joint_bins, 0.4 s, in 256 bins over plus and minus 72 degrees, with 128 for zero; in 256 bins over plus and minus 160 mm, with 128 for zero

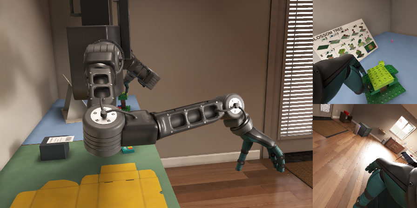R joints 0 65 -6 114 48 -61 28, 506 -407 927, 0 0 -100, 100 0 0, 96, tips 15 -12 123, 21 106 124, 4 106 125, -13 107 122. L joints 44 37 98 70 -81 -72 80, 17 881 909, 1 28 -96, 100 -2 0, 15, tips 15 -26 124, 16 -67 125, 7 -44 63, -10 -42 56. Torso joints 455. Base. Camera 169 -1238 1334, 4 97 -23, 100 -5 -3

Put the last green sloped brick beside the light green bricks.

128 128 128 128 128 128 128 255 128 128 128 128 128 128 128 128 128 128 128 128 128 128 128 128 128 128 128 0 128 128 128 128 128 128 128 128 128 128 128 128 128 128 128 128
